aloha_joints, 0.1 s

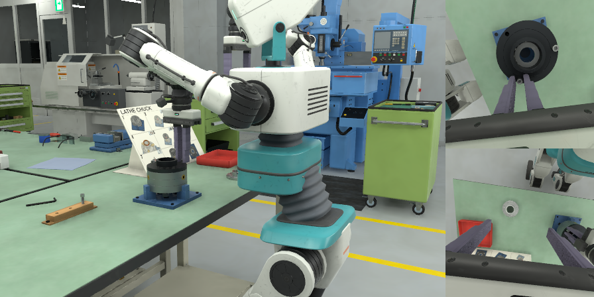R joints 144 55 -101 107 -49 112 -122, 325 -260 1172, 0 0 -100, 0 100 0, 128. L joints 118 10 -113 100 -64 69 164, 394 0 933, 0 0 -100, 100 -10 0, 19. Torso joints 324. Base. Camera -457 1191 1256, 49 -85 -20, -86 -50 0
[2.067, 0.175, -1.974, 1.752, -1.118, 1.212, 2.866, 0.15, 2.517, 0.952, -1.757, 1.868, -0.854, 1.961, -2.131, 1.00, 0.324, 0.000, 0.000, 0.000]

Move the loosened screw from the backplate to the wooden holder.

[2.066, 0.174, -1.973, 1.750, -1.118, 1.214, 2.861, 0.13, 2.517, 0.953, -1.757, 1.868, -0.854, 1.961, -2.131, 1.00, 0.324, 0.000, 0.000, 0.000]
